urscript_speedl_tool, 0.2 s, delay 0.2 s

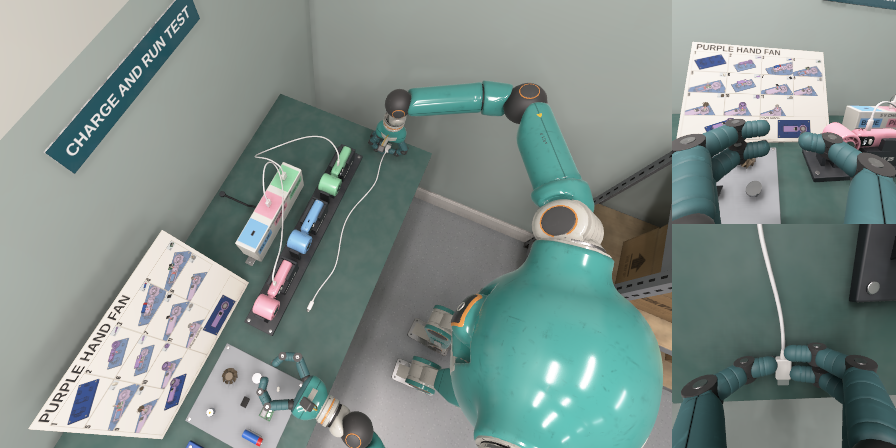R 168 1013 623, 0 100 1, -91 -1 42, 8, tips 0 -15 129, 12 8 130, -12 13 130. L -150 884 -25, -86 0 52, 52 0 86, 27, tips 0 23 130, 12 -21 131, -12 -22 131. Base. Camera 1012, 1 94 35, 100 -1 0

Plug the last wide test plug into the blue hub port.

speedl(in_tool([0.000, -0.001, -0.065, 0.00, 0.00, 0.00]), a=5) # right
rq_move(255) # right
set_thumb([0.000, 0.000, 0.000]) # right
set_index([0.000, 0.000, 0.000]) # right
set_middle([0.000, 0.000, 0.000]) # right
speedl(in_tool([0.000, 0.000, 0.000, 0.00, 0.00, 0.00]), a=5) # left
rq_move(200) # left
set_thumb([0.000, 0.000, 0.000]) # left
set_index([0.000, 0.000, 0.000]) # left
set_middle([0.000, 0.000, 0.000]) # left
set_base([0.000, 0.000, 0.00])
